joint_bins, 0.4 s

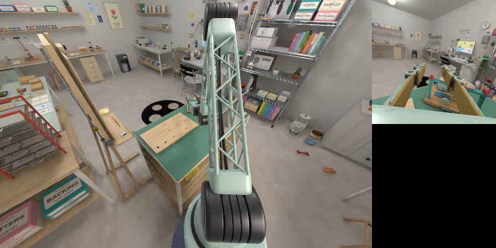R joints 46 51 137 -15 -92 -2, 678 -539 235, 85 -51 -9, -51 -86 0, 60. Torso joints 164. Camera 39 152 770, 53 -52 -67, -70 -72 0

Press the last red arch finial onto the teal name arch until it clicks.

129 125 131 127 127 128 87 128
